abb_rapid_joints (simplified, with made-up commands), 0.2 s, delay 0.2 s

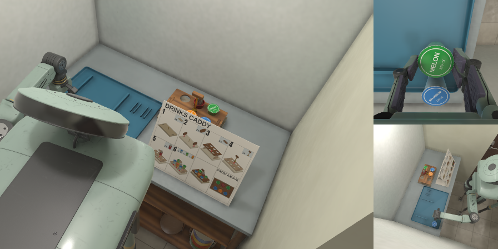R joints -100 98 84 102 81 94 97, 557 375 76, 0 0 -100, -99 17 0, 58. Torso joints 617. Base. Camera -225 -311 1219, 61 9 -79, 30 -94 13
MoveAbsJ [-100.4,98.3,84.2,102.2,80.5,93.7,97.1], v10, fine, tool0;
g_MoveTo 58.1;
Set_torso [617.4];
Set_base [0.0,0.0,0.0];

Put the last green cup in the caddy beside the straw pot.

MoveAbsJ [-96.4,102.8,79.6,102.5,75.1,96.9,91.4], v300, fine, tool0;
g_MoveTo 56.3;
Set_base [-0.1,0.3,0.0];
